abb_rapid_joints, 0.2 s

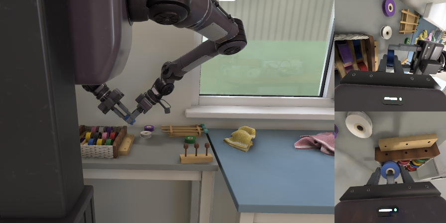R joints 72 44 -102 86 -34 23 45, 507 -69 107, 1 71 -70, -100 2 0, 54. L joints 76 27 -107 81 -28 18 -33, 508 -55 115, -1 -71 -71, -1 -71 71, 17. Torso joints 800. Camera -468 -228 411, 96 0 -27, 0 -100 1
T_ROB_R: MoveAbsJ [72.1,44.0,-102.3,85.7,-33.5,22.8,44.7], vmax, fine, tool0;
T_ROB_R: g_MoveTo 54.5;
T_ROB_L: MoveAbsJ [76.1,26.9,-107.5,81.4,-27.8,17.8,-33.4], vmax, fine, tool0;
T_ROB_L: g_MoveTo 17.4;
Set_torso [799.8];

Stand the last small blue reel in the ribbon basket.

T_ROB_R: g_MoveTo 67.8;
T_ROB_L: g_MoveTo 0.0;
